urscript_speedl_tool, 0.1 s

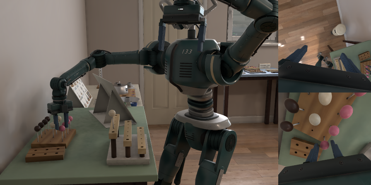R -382 462 1419, 0 100 0, 74 0 67, 40. L 121 59 918, -11 98 -18, -88 -1 47, 110. Base. Camera 567, 0 21 98, 100 2 0

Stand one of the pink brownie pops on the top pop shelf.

speedl(in_tool([0.001, 0.002, 0.013, 0.00, 0.00, 0.00]), a=5) # right
rq_move(163) # right
speedl(in_tool([0.000, 0.000, 0.000, 0.00, 0.00, 0.00]), a=5) # left
rq_move(0) # left
set_base([0.000, 0.000, 0.00])
